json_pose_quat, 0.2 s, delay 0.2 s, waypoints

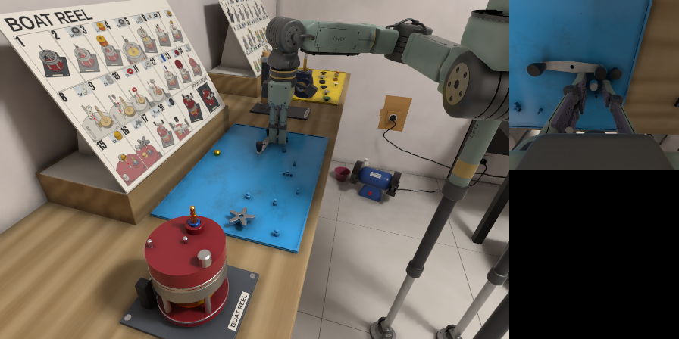R 563 -215 28, 0 0 -100, -21 -98 0, 26. Camera 586 512 387, 5 -84 -55, -100 -6 1
{"arm": {"position": [0.563, -0.215, 0.028], "rotation": [0.000, -0.995, 0.105, 0.000], "gripper": 0.026}}

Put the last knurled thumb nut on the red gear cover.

{"arm": {"gripper": 0.000}}
